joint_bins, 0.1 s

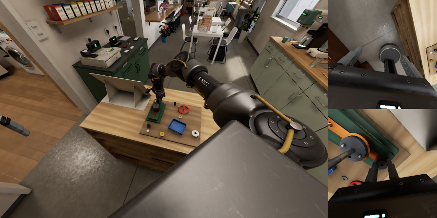R joints 87 21 -134 47 -53 27 -146, 654 -368 76, 0 0 -100, 100 3 0, 27. L joints 120 36 -113 93 -84 23 144, 549 316 360, 0 0 -100, 0 -100 0, 110. Torso joints 867. Head -35 49. Camera 114 -44 709, 54 -37 -76, -57 -82 0

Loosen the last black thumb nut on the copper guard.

128 128 128 128 128 128 128 96 128 128 128 128 128 128 128 255 128 128 128
